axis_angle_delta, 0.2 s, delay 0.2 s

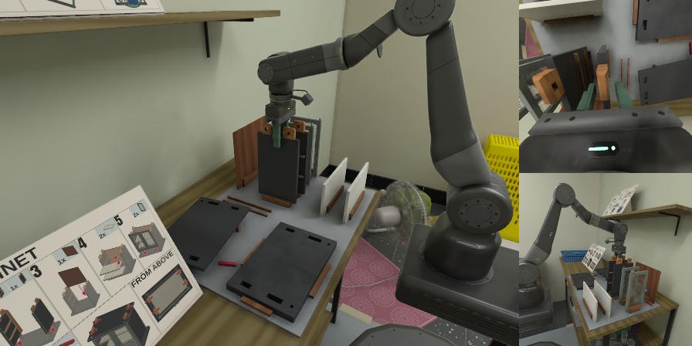R 588 -47 241, 0 0 -100, 1 100 0, 36. Base. Camera 179 752 614, 46 -75 -48, -86 -51 -2

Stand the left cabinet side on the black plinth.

position: 0.0 0.0 -1.5; rotation: -0.08 -0.99 0.09 0.1
base: 0.0 0.0 0.0
